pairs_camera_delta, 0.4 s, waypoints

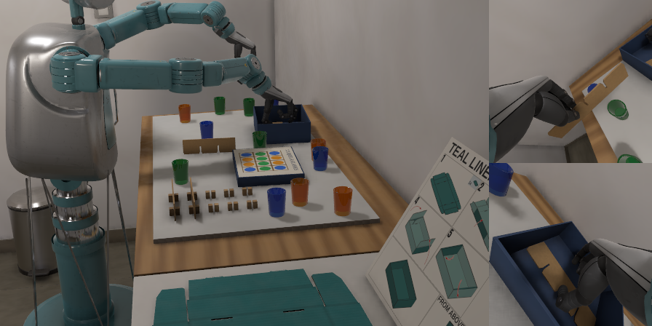R 115 -123 2005, 6 95 32, 95 -15 26, 34, tips 16 13 112, 15 81 113, 6 44 74. L 3 -334 2225, 3 94 34, -97 10 -21, 0, tips 15 -41 124, 21 -54 125, 5 -53 125. Base. Camera 613, -3 -94 -34

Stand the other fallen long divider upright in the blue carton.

R: position x=-4 y=+7 z=-15 rotation rx=+1.5 ry=+8.3 rz=+3.8 grip=-3 thumb thumb_x=-1 thumb_y=+1 thumb_z=-3 index index_x=+0 index_y=-2 index_z=-4 middle middle_x=+0 middle_y=+0 middle_z=+1 | L: thumb thumb_x=-1 thumb_y=-11 thumb_z=-4 index index_x=+0 index_y=+8 index_z=-3 middle middle_x=-1 middle_y=+4 middle_z=-2
